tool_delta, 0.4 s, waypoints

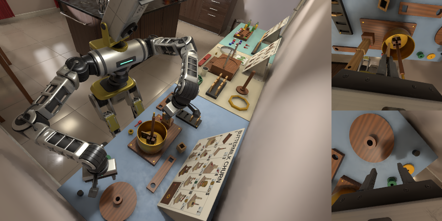R -168 699 221, 0 100 0, -95 0 -31, 58. L 76 560 464, -23 96 17, -67 -3 -74, 5. Base. Camera 1581, 9 74 66, 99 -12 0

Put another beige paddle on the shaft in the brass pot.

R501500500500500500500 L520534547488490455495 B500500500
